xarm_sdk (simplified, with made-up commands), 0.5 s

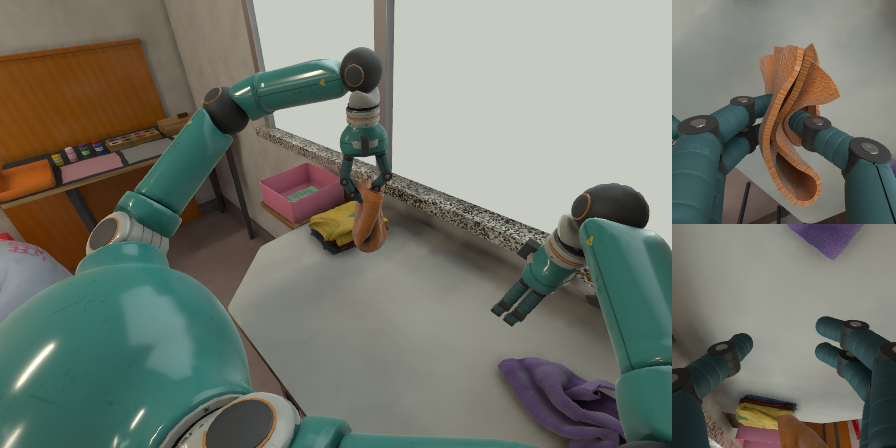R 581 -263 134, 7 33 -94, -99 -9 -10, 49, tips 0 -33 145, 12 32 146, -12 33 146. L 525 44 255, 0 0 -100, 77 -64 0, 4, tips 0 10 144, 12 -11 146, -12 -11 145. Base. Camera 105 -405 598, 50 66 -56, 77 -64 -8
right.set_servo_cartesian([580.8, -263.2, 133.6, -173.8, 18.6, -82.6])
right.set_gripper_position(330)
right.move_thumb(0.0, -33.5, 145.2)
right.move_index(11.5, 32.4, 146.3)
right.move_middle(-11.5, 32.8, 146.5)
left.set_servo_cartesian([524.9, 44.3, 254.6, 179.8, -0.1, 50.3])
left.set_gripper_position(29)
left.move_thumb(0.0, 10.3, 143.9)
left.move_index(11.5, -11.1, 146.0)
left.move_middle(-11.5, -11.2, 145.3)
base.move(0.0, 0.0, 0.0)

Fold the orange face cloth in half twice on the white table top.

right.set_servo_cartesian([580.7, -263.1, 133.6, -173.8, 18.6, -82.6])
right.set_gripper_position(332)
right.move_index(11.5, 32.5, 146.3)
right.move_middle(-11.5, 32.7, 146.5)
left.set_servo_cartesian([510.7, -11.1, 243.8, 179.9, 0.2, 34.4])
left.set_gripper_position(3)
left.move_thumb(0.0, 0.8, 139.8)
left.move_index(11.5, -3.5, 143.0)
left.move_middle(-11.5, -5.4, 143.0)
base.move(0.0, -0.1, 0.0)
